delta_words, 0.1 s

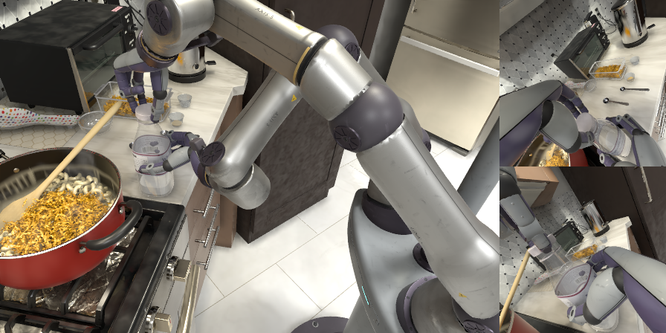R -180 490 615, -93 35 11, 11 -1 99, 62, tips 16 12 137, 26 91 138, 5 92 138, -15 92 134. L -177 375 615, -6 100 0, 73 4 -68, 33, tips 16 -26 137, 25 -76 137, 5 -75 138, -11 -27 70. Camera 579, 4 64 77, 100 -6 0

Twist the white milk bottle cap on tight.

R right 0 tipaway 0 close 16t501515499i499492499m500494499r500498500 L right 1 down 5 tipright 1 close 15t503471491i500513496m500513495r500500501
